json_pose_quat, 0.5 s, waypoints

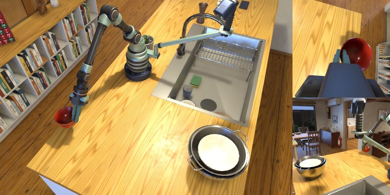R 530 -86 1023, 50 -8 -86, 5 -99 12, 8. Camera 999 521 1968, -59 -28 -76, -42 91 -1
{"arm": {"position": [0.530, -0.086, 1.023], "rotation": [0.053, 0.964, 0.042, 0.258], "gripper": 0.008}}

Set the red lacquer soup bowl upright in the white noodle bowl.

{"arm": {"position": [0.575, 0.072, 1.092], "rotation": [0.017, 0.948, 0.175, 0.265], "gripper": 0.000}}
